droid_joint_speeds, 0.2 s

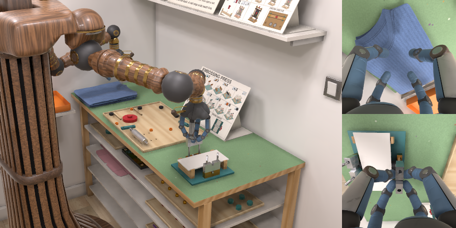R joints 82 88 -108 124 78 -77 9, 499 -428 131, 0 0 -100, 82 58 -1, 23, tips 0 -21 177, 22 2 177, 1 22 177, -20 -1 177. L joints 62 48 -58 93 44 -116 98, 665 507 136, 0 0 -100, 0 -100 0, 70, tips 0 45 179, 45 0 179, 0 -45 179, -45 0 179. Torso joints 371. Base. Camera -706 -1751 1030, 57 71 -40, 78 -62 1

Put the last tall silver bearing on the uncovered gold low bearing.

[0.00, 0.01, 0.02, 0.01, 0.01, -0.01, 0.01, 0.96, 0.000, 0.000, 0.000, 0.000, 0.000, 0.000, 0.000, 0.000, 0.000, 0.000, 0.000, 0.000, 0.00, 0.00, 0.00, 0.01, 0.00, 0.00, 0.00, 0.64, 0.000, 0.000, 0.000, 0.000, 0.000, 0.000, 0.000, 0.000, 0.000, 0.000, 0.000, 0.000, 0.000, 0.000, 0.000, 0.00]
